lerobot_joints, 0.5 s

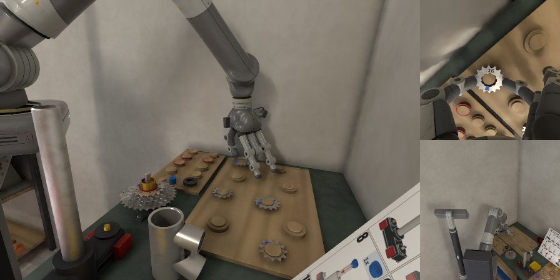R joints 14 41 5 96 -14 42 67, 666 -109 32, 10 0 -99, 5 -100 0, 50, tips 0 -38 163, 30 113 166, 0 35 165, -30 113 167. Torso joints 723. Camera 259 -678 320, 42 85 -31, 90 -44 4
{"j1.pos": 14.5, "j2.pos": 41.3, "j3.pos": 4.7, "j4.pos": 96.2, "j5.pos": -13.8, "j6.pos": 42.3, "j7.pos": 67.0, "grip.pos": 33, "thumb_x.pos": 0.0, "thumb_y.pos": -38.5, "thumb_z.pos": 163.3, "index_x.pos": 30.3, "index_y.pos": 113.0, "index_z.pos": 166.2, "middle_x.pos": 0.0, "middle_y.pos": 34.8, "middle_z.pos": 165.4, "ring_x.pos": -30.3, "ring_y.pos": 113.0, "ring_z.pos": 166.6, "t1.pos": 722.6}

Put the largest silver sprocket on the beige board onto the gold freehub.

{"j1.pos": 16.8, "j2.pos": 32.2, "j3.pos": 3.1, "j4.pos": 106.2, "j5.pos": -10.8, "j6.pos": 42.2, "j7.pos": 69.0, "grip.pos": 23, "thumb_x.pos": 0.0, "thumb_y.pos": -32.5, "thumb_z.pos": 161.4, "index_x.pos": 30.3, "index_y.pos": 103.0, "index_z.pos": 172.8, "middle_x.pos": 0.0, "middle_y.pos": 25.8, "middle_z.pos": 161.4, "ring_x.pos": -30.3, "ring_y.pos": 98.8, "ring_z.pos": 174.2, "t1.pos": 722.6}
